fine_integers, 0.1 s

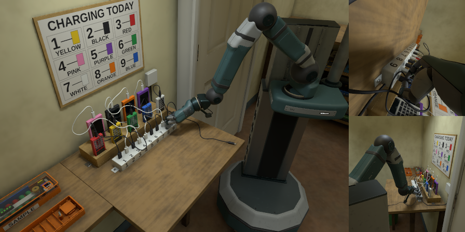R 263 -568 58, -28 -84 -48, 95 -31 -1, 4, tips 18 32 107, 18 57 110, 6 45 63. Base. Camera 1173 -340 749, -79 -17 -59, -21 98 0
26313,-56837,5782,18461,13406,-11058,390,1764,3203,10747,1812,5689,11019,623,4497,6320,0,0,0

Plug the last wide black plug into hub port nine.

26307,-56838,5272,18494,13410,-11092,0,1966,5202,9440,2309,3396,9316,622,4501,6465,-17,0,0
